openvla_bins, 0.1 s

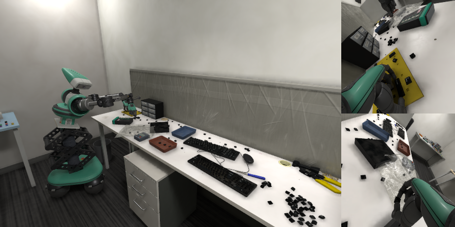R -369 33 1809, 2 94 34, 42 30 -86, 4, tips 18 33 107, 19 59 108, 6 44 64, -10 42 58, -22 41 52. L -550 -24 2216, 3 94 33, -72 -21 66, 34, tips 15 -13 109, 15 -81 110, 6 -43 74, -10 -40 66, -21 -39 59. Base. Camera 702, -1 -94 -33

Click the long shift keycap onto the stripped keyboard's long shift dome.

128 128 128 128 128 128 1 128 128 128 128 128 128 128 128 128 128 128 128 128 128 128 128 128 128 128 128 128 88 128 126 127 128 129 127 128 128 128 128 128 128 128 128 128 128 128 128
